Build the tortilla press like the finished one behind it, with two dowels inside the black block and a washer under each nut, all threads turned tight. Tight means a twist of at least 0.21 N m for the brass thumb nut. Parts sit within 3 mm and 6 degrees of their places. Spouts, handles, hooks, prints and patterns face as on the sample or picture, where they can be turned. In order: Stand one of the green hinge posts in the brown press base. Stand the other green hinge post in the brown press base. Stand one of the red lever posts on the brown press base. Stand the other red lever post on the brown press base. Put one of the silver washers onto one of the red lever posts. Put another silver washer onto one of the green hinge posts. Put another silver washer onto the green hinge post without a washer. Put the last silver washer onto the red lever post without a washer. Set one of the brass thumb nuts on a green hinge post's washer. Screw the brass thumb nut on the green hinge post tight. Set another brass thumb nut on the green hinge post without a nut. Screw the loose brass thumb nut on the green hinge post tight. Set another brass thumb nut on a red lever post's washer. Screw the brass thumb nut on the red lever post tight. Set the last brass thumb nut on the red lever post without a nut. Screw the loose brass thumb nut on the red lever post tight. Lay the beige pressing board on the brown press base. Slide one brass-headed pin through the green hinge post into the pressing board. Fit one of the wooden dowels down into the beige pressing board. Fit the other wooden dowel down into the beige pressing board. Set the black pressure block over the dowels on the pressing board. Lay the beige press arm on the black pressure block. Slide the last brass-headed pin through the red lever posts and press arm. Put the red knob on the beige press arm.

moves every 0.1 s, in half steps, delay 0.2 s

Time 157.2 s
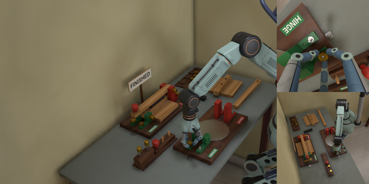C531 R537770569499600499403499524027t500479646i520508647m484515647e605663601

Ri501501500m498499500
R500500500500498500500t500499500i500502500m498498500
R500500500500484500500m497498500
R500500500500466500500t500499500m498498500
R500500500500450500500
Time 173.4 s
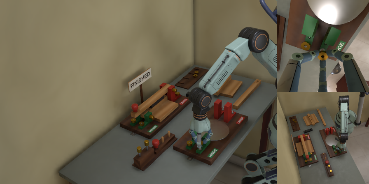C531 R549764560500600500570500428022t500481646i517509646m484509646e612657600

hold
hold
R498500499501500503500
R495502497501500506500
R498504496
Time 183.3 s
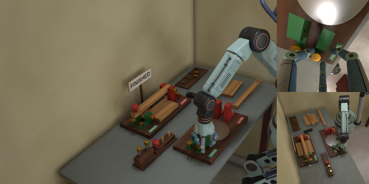C531 R553769561499600499569500428046t500468647i526516647m473515647e613656600

hold
R500500500
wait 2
R473500483
R450500463
R466502452
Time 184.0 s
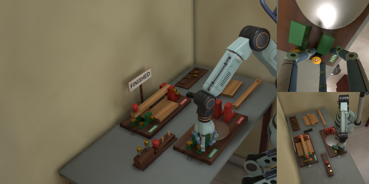C531 R553769562499600500569500428045t500469647i526516647m473515647e611657599

R498500454
R518498483
R523498517
R524500529
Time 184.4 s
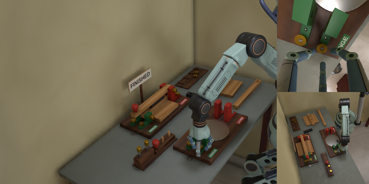C531 R548769552499600500569500428045t500469647i526516647m473515647e609661595

R531502529
R545500519t500506499
R551500502t500508498
R534500465t500509498
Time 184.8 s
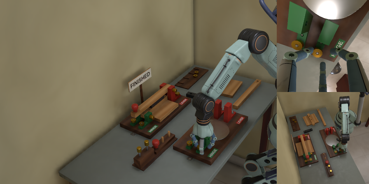C531 R553769558499600499569500428050t500463648i526516647m473515647e613656599

R505502437t500504499
R465502454t500499500
R439502492
R453500525
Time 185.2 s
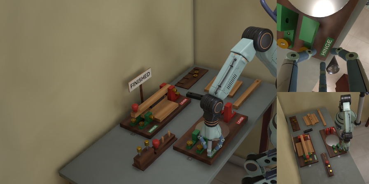C531 R558769550499600500569500428044t500471646i526516647m473515647e613658594

R488500542
R514500542t500498501
R531502537501500498500
R547500523
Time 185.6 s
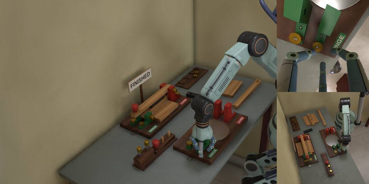C531 R549769554499600499570500428047t500467647i526516647m473515647e611659597

R551500502t500506499
R535500463t500507498
R508500436t500504499
R464502456t500501500
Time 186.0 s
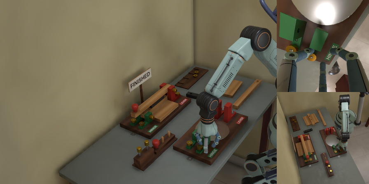C531 R559769557499600499570500428046t500468647i526516647m473515647e615655598

R438502494t500499500
R456500524
R488500542
R515500540
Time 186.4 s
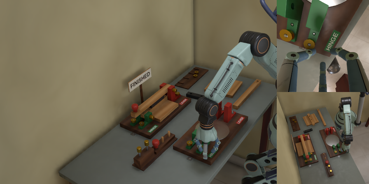C531 R551769550500600500570500428045t500471646i526516647m473515647e610661594

R531500537
R547500523
R551500502t500507499
R534500465t500508499
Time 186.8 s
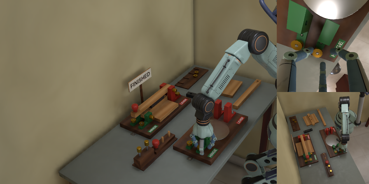C531 R553769558499600499570500428049t500463647i526516647m473515647e613656599

R505500437t500503500
R463502453
R436502488t500499500
R451500521t500499500
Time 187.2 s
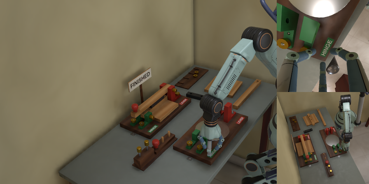C531 R558769550499600500570500428045t500470647i526516647m473515647e612658594

R484500540
R514498545
R538500545t500499500
R552500526t500503499
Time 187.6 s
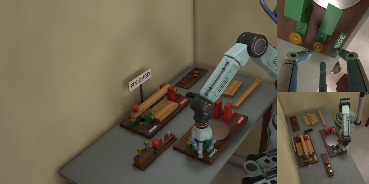C531 R549769554499600499570500428046t500468647i526516647m473515647e610659597

R552500497t500505499
R531500458
R502500433t500501500
R462502452
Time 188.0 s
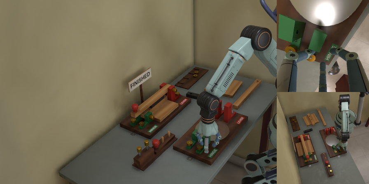C531 R559769557499600499570500428046t500469647i526516647m473515647e615655598

R435502490
R450500523
R481500540
R515500543
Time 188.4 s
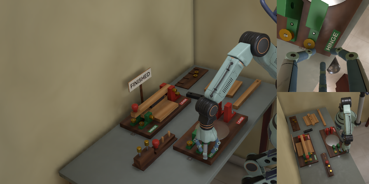C531 R550769550500600500570500428045t500469647i526516647m473515647e609661594

R537500542t500499500
R554500527t500503499
R552500500
R529502459t500504499
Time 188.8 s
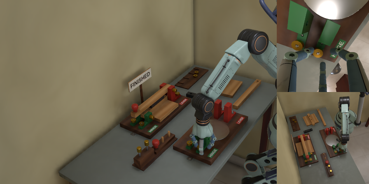C531 R554769559499600499570500428048t500466647i526516647m473515647e613656599

R502502433t500501500
R463500450
R435500487
R450500523
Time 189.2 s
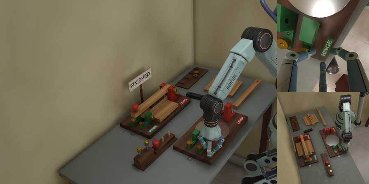C531 R558769550499600500570500428045t500470646i526516647m473515647e612659594

R483500541
R516498546
R538500541
R554502527
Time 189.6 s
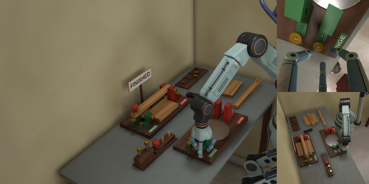C531 R549769554499600499570500428046t500469647i526516647m473515647e610659597

R552500500
R531500458t500504499
R502500433t500501500
R462502452
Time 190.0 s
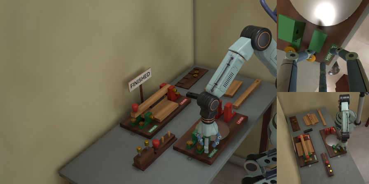C531 R559769557499600499570500428046t500469647i526516647m473515647e615655598

R435502490t500499500
R448500522
R481500540
R514498545
